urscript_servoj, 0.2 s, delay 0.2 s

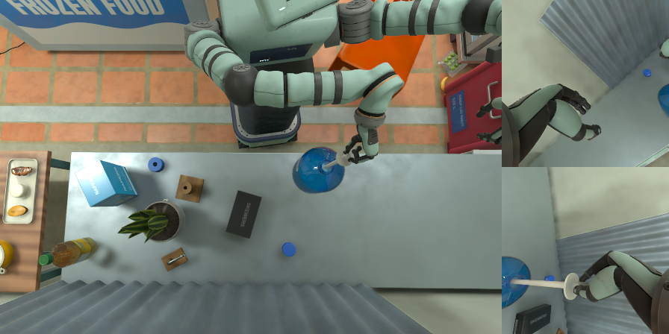R joints 142 17 -79 68 123 -120 92, 489 117 1188, 17 -42 -89, 95 31 3, 2, tips 13 29 104, 13 50 105, 6 37 55. L joints 139 86 -74 75 146 -128 64, 478 361 1324, 0 0 -100, -100 10 0, 32, tips 13 -17 104, 18 -62 105, 4 -62 105. Torso joints 185. Base. Camera 574 -143 1941, -12 1 -99, 14 99 -1
servoj([2.4761, 0.3009, -1.3860, 1.1823, 2.1512, -2.0886, 1.6004]) # right
rq_move(249) # right
set_thumb([0.013, 0.029, 0.104]) # right
set_index([0.013, 0.050, 0.105]) # right
set_middle([0.006, 0.037, 0.055]) # right
servoj([2.4286, 1.4972, -1.2980, 1.3103, 2.5497, -2.2285, 1.1089]) # left
rq_move(154) # left
set_thumb([0.013, -0.017, 0.104]) # left
set_index([0.018, -0.062, 0.105]) # left
set_middle([0.004, -0.062, 0.105]) # left
set_torso([0.185])
set_base([0.000, 0.000, 0.0000])

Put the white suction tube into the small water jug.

servoj([2.3413, 0.2953, -1.4537, 1.3950, 2.0087, -1.9916, 1.7594]) # right
rq_move(255) # right
set_thumb([0.014, 0.039, 0.101]) # right
set_index([0.014, 0.040, 0.102]) # right
set_middle([0.006, 0.037, 0.053]) # right
servoj([2.4264, 1.4980, -1.2976, 1.3113, 2.5485, -2.2265, 1.1074]) # left
rq_move(155) # left
set_base([0.000, 0.000, 0.0002])
